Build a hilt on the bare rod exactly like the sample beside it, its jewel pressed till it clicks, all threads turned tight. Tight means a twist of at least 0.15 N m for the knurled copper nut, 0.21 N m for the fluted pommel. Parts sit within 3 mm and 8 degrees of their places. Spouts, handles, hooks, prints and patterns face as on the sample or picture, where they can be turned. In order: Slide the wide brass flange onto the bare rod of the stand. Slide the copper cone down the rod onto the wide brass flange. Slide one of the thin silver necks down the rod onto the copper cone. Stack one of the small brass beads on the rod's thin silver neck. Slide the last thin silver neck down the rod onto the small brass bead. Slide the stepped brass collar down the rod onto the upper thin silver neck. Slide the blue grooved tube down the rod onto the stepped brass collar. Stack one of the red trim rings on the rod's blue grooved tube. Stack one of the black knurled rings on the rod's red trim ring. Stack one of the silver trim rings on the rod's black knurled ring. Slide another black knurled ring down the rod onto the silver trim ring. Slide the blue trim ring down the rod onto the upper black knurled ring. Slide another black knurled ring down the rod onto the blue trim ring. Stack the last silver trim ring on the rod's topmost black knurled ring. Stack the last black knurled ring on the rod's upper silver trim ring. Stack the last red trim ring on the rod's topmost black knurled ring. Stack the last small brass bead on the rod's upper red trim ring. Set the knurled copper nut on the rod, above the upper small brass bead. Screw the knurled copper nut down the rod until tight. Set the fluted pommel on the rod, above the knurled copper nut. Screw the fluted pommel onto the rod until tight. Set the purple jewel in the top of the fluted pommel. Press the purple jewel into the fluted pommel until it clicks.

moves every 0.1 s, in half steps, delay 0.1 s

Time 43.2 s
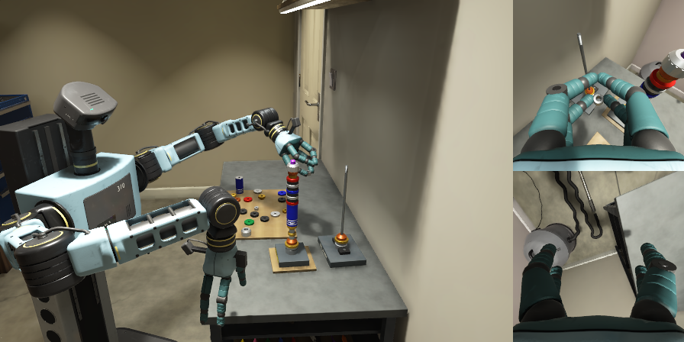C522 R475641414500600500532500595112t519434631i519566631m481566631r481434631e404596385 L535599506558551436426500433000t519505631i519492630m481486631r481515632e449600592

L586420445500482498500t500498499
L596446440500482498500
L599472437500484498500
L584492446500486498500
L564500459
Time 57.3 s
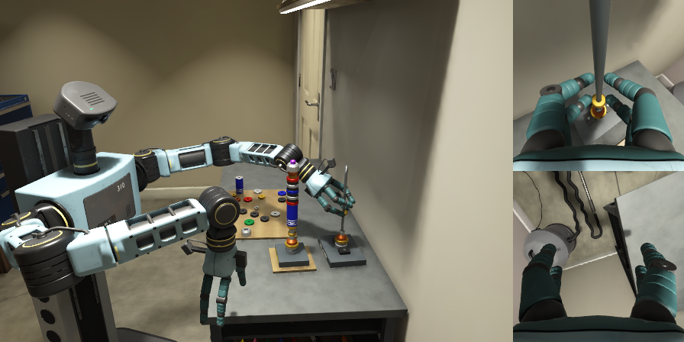C522 R474641414500600500532500595112t519434631i519566631m481566631r481434631e404595385 L558629493573555460452500412011t519515630i519487629m481483631r481518631e464609568

L498554500
L498536500
L498520500
L498508500
hold
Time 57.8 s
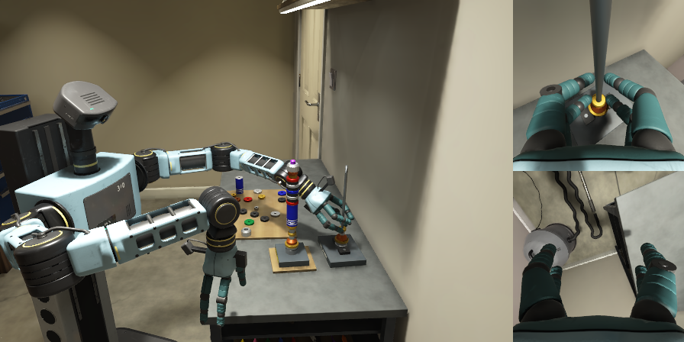C522 R475641414500600500532500595112t519434631i519566631m481566631r481434631e404595385 L558641493573556460452500412011t519515630i519487629m481483631r481518631e464613569

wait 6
Lm500504499
L498500500t500502501i500497501m500502500r500497499
Lt500507501i500492501m500497500r500502499
Lt500509501i500489502m500493500r500506500
Lt500508500i500491501m500493500r500506500
hold
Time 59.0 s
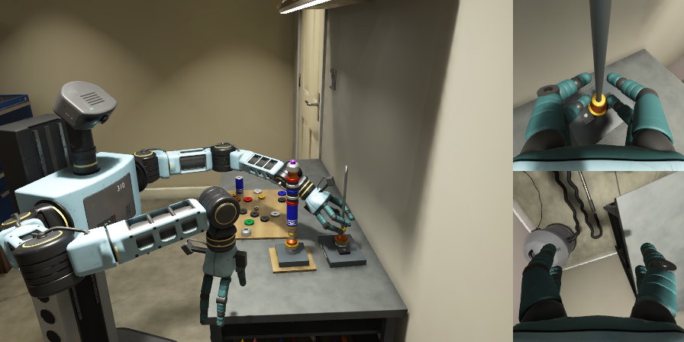C522 R475641414500600500532500595112t519434631i519566631m481566631r481434631e404595385 L558642493573556460452500412023t519520631i519481630m481480631r481520631e464613569

L498498500m500498500
hold
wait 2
L485498508
L466498518e491494532
L441500536500502500500
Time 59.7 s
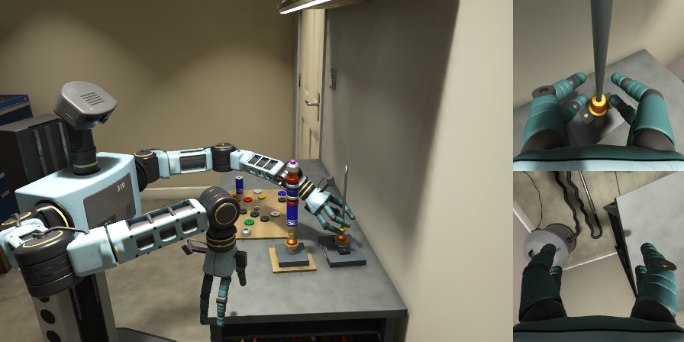C522 R475641413500600500532500595112t519434631i519566631m481566631r481434631e404595385 L558642493573556460452500412033t519525631i519476631m481475631r481525631e464613569

L420502554500504500500
L409506574500510502500
L405510588500518502500
L408514598500522502500
L411516604500526502500
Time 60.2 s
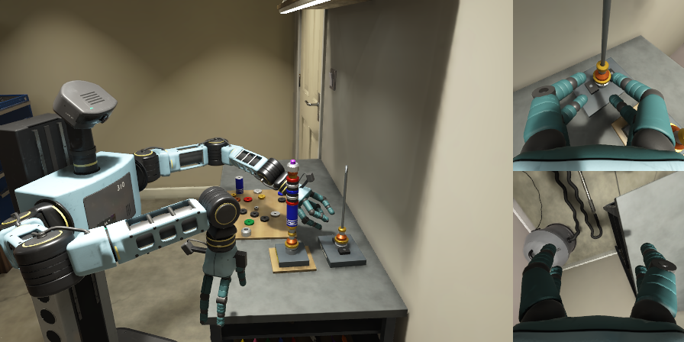C522 R474641414500600500532500595112t519434631i519566631m481566631r481434631e404595385 L543642505571555457448500414033t519525631i519476631m481475631r481525631e454613587

L412518605500526502500
L414516607500526502500
L414516605500526502500
L414516605500526502500
L414516607502528502500e389500550
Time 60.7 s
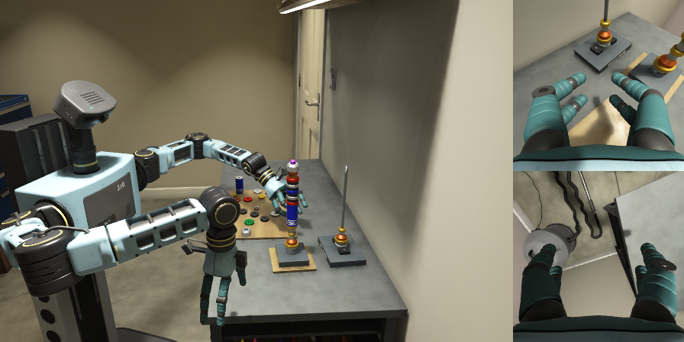C522 R475641414500600500532500595112t519434631i519566631m481566631r481434631e404595385 L525646526562556445434500425033t519525631i519476631m481475631r481525631e433613607

L414516607502528502500e391504540
Re502506502 L414514605500528502500e393510529
L416514605500526502500
L417512601498526500500
L422514594500524500500
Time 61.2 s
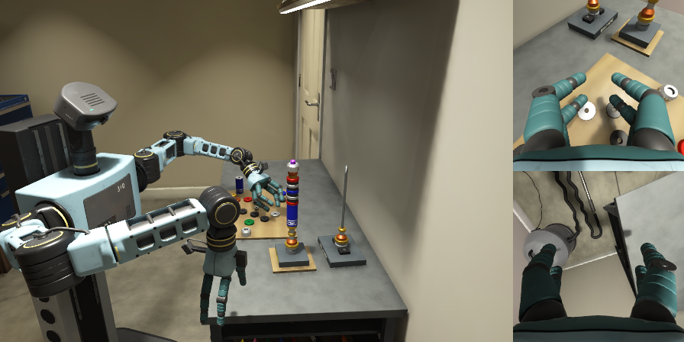C522 R475641414500600500532500595112t519434631i519566631m481566631r481434631e404596385 L507650548551558436421500438033t519525631i519476631m481475631r481525631e409614615

L438510577500520500500
L452508556500516500500
L473504531
L486500514
hold
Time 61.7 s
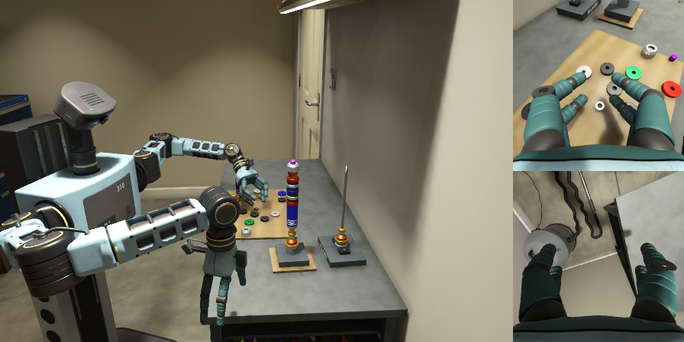C522 R475641414500600500532500595112t519434631i519566631m481566631r481434631e404596385 L495652563542557430414501449033t519525631i519476631m481475631r481525631e396616616

hold
hold
L496512499500500502500t500496500i500504500m500504500r500496500
L495526497t500497500i500505499m500505499r500495499
L495532497t500497500i500503500m500503500r500497500
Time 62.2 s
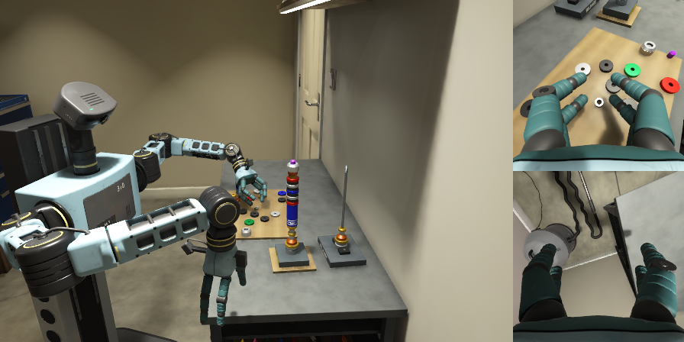C522 R475641414500600500532500595112t519434631i519566631m481566631r481434631e404596385 L494654564541558429414500450030t519523631i519477631m481477631r481523631e396616616

L498528498t500498500i500504499m500504499r500496499
Lt500501500i500499500m500499500r500501500
L498508500t500497499i500504499m500504499r500496499
Lt500500501i500499501m500499501r500501501
Lt500500501
